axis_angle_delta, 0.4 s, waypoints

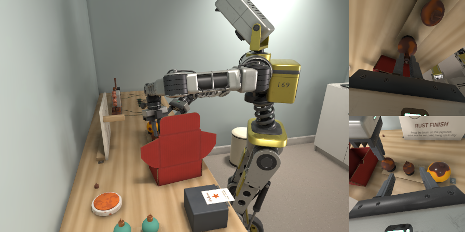R 460 26 122, 50 68 -53, 81 -59 0, 64. L 460 174 104, -16 13 -98, -66 -75 0, 16. Base. Camera 98 1122 585, 26 -89 -36, -96 -28 -1

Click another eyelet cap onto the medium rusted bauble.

right position: 0.0 0.0 0.0
left position: 0.2 -0.1 -1.2; rotation: -0.12 -0.95 0.29 0.1; gripper: 0.0
base: 0.0 0.0 0.0
